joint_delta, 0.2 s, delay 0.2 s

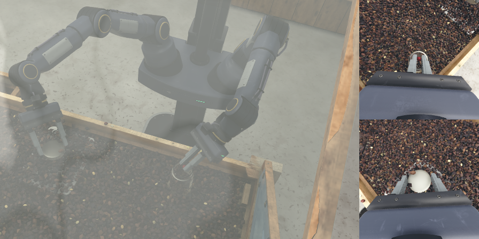R joints 14 52 0 32 24 72 -70, 729 -300 100, 49 53 -69, 74 -67 0, 63. L joints -19 39 -19 64 26 51 125, 673 90 124, 46 -48 -74, -72 -69 0, 12. Torso joints 520. Camera 1331 124 1113, -63 -8 -77, -26 96 12

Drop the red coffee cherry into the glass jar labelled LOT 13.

R500500500500500500500488 L505509505514506479488499
